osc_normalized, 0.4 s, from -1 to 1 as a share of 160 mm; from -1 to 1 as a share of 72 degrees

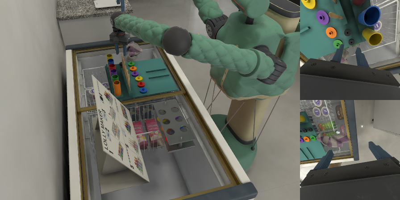R 632 -555 273, 0 0 -100, 0 -100 0, 110. L 710 -274 101, 0 0 -100, 77 -63 0, 38. Base. Camera 967 1026 906, -24 -70 -67, -95 32 0

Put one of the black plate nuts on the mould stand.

[0.000, 0.000, 0.000, 0.000, 0.000, 0.000, -1.00, 0.008, -0.062, -0.235, 0.000, 0.000, 0.000, 0.31, 0.000, 0.000, 0.000]
